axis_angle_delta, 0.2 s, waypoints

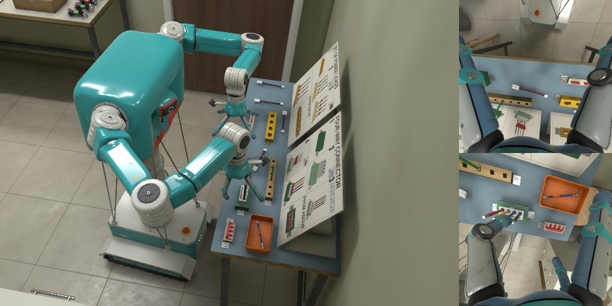R 457 -242 162, 10 -2 -100, -46 -89 -2, 93, tips 0 -55 123, 96 0 109, 0 52 123, -96 0 108. L 378 50 129, 7 -12 -99, -79 60 -13, 126, tips 0 105 99, 104 0 100, 0 -104 100, -104 0 100. Base. Camera 597 -986 1136, -15 66 -73, 97 26 3

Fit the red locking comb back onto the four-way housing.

right position: -0.8 -3.4 -0.5; rotation: -0.08 -0.36 0.93 9.7; gripper: 7.7; thumb: 0.0 0.7 0.0; index: 0.0 0.0 0.1; middle: 0.0 -1.1 0.0; ring: 0.0 0.0 0.0
left position: 0.0 0.0 0.0; thumb: 0.0 0.0 0.0; index: 0.1 0.0 -0.2; middle: 0.0 -0.2 -0.2; ring: -0.1 0.0 -0.2
base: 0.0 0.0 0.0
